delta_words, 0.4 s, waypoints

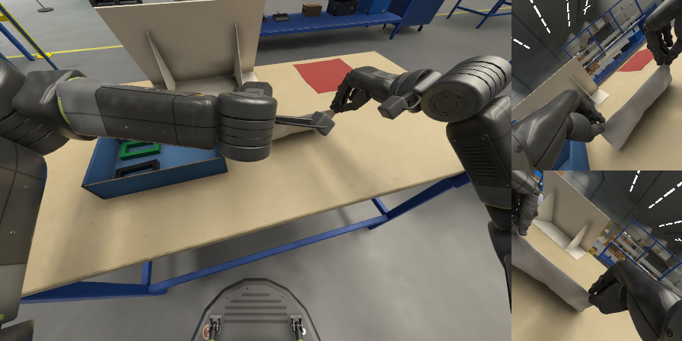R 213 269 396, -20 90 39, -40 -44 80, 0, tips 15 37 125, 22 49 125, 4 47 125, -12 47 121, -27 49 109. L 13 268 342, 2 90 44, -5 44 -90, 0, tips 15 -39 125, 23 -49 125, 4 -48 126, -12 -47 122, -28 -49 109. Base. Head 0 39. Camera 372, 0 82 57, 100 0 0

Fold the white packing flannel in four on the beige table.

R right 9 down 23 near 32 tipaway 3 tipleft 1t503529487i497483492m501493496r500500500l500500500 L right 9 down 23 near 31 tipaway 3t503469486i496518491m501509495l500500500 B500500500
